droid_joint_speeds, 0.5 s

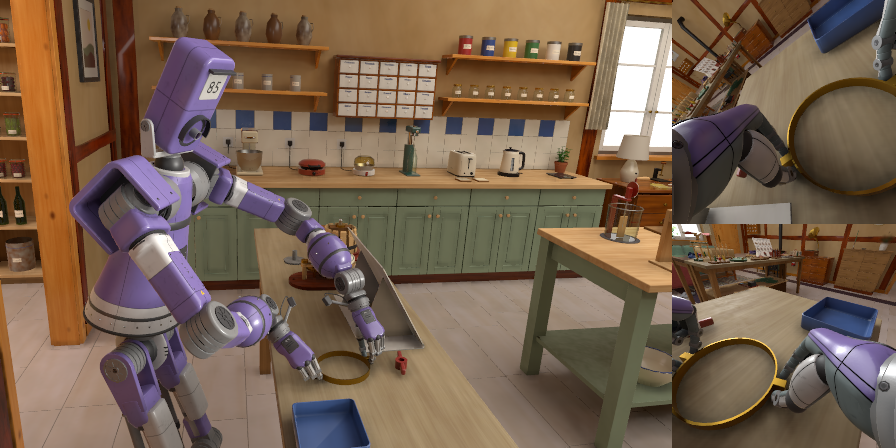R joints 54 20 -96 99 -2 -91 152, 409 -3 15, 38 33 -86, 65 -76 0, 10, tips 15 29 124, 15 64 125, 7 44 74, -10 40 66. L joints 73 32 -97 69 73 -25 -8, 541 110 16, 8 7 -99, -65 76 0, 9, tips 15 -29 125, 15 -62 126, 7 -44 74, -10 -40 66. Torso joints 527. Base. Camera 603 -1201 779, -13 95 -27, 99 14 5

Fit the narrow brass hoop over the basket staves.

[0.00, 0.00, 0.00, 0.00, 0.00, 0.00, 0.00, 0.99, 0.000, 0.008, 0.000, 0.003, -0.012, 0.000, 0.000, 0.000, 0.000, 0.000, 0.000, 0.000, 0.00, 0.00, 0.00, 0.00, 0.00, 0.00, 0.00, 1.00, 0.002, -0.014, -0.003, 0.002, 0.015, -0.003, 0.000, 0.000, -0.002, 0.000, 0.000, 0.000, 0.000, 0.000, 0.000, 0.000]
